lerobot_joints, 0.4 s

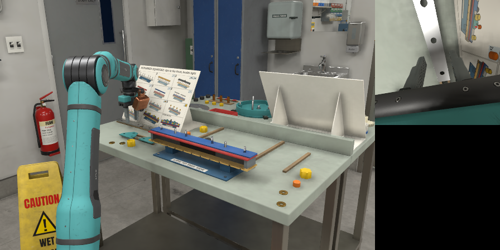R joints -24 20 82 0 78 129, 786 325 35, 0 0 -100, 97 -26 0, 44. Base. Camera -461 -635 477, 85 44 -30, 46 -89 -3
{"j1.pos": -24.2, "j2.pos": 20.0, "j3.pos": 82.1, "j4.pos": -0.2, "j5.pos": 77.8, "j6.pos": 129.1, "grip.pos": 40, "forward.pos": 0.0, "left.pos": 0.0, "turn_left.pos": 0.0}

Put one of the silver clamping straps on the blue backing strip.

{"j1.pos": -24.2, "j2.pos": 20.2, "j3.pos": 83.2, "j4.pos": -0.2, "j5.pos": 76.4, "j6.pos": 129.1, "grip.pos": 40, "forward.pos": -0.1, "left.pos": -0.1, "turn_left.pos": 0.0}
